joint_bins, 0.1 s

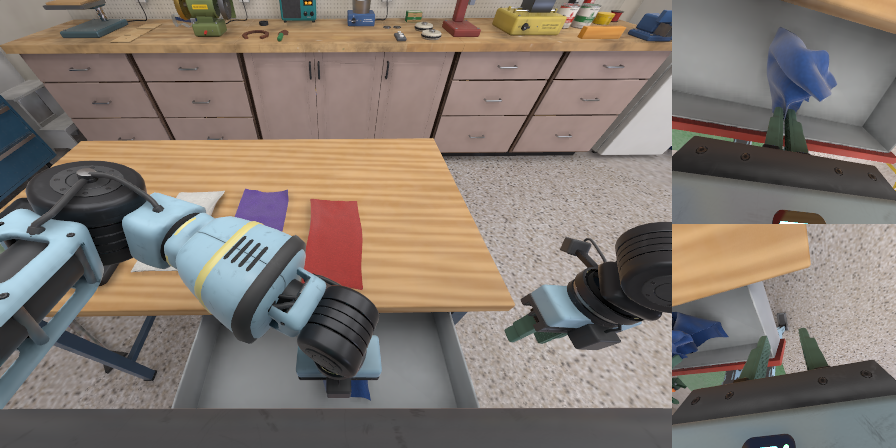R joints 113 83 -103 139 85 -76 57, 313 -313 921, 0 13 -99, 0 -99 -13, 41. L joints 106 9 -106 124 75 -79 117, 268 -4 862, -1 0 -100, 0 -100 0, 5. Torso joints 445. Base. Head 0 49. Camera 170 -1 1355, 66 0 -75, 0 -100 0

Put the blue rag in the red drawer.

128 121 129 128 126 126 135 95 126 132 125 130 124 130 127 15 128 128 128 128 128 128
